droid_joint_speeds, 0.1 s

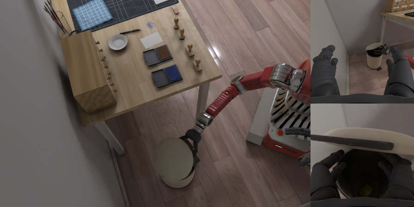R joints 16 26 28 104 -138 25 -102, 621 -576 415, 93 -21 -28, -23 -97 -1, 84, tips 18 -51 147, 18 50 147, -18 51 146, -18 -52 146. L joints 84 -5 -37 141 30 -101 108, 501 -110 797, 56 -78 -28, -83 -54 -13, 126, tips 18 74 147, 18 -74 147, -18 -74 147, -18 74 147. Torso joints 11. Camera 999 -417 1945, -35 -26 -90, -42 90 -9

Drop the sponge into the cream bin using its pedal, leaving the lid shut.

[-0.09, -0.04, 0.02, 0.07, 0.01, -0.03, 0.00, 0.34, 0.000, 0.000, 0.000, 0.000, 0.000, 0.000, 0.000, 0.000, 0.000, 0.000, 0.000, 0.000, 0.00, 0.00, 0.00, 0.00, 0.00, 0.00, 0.00, 0.00, 0.000, 0.000, 0.000, 0.000, 0.000, 0.000, 0.000, 0.000, 0.000, 0.000, 0.000, 0.000, 0.000]
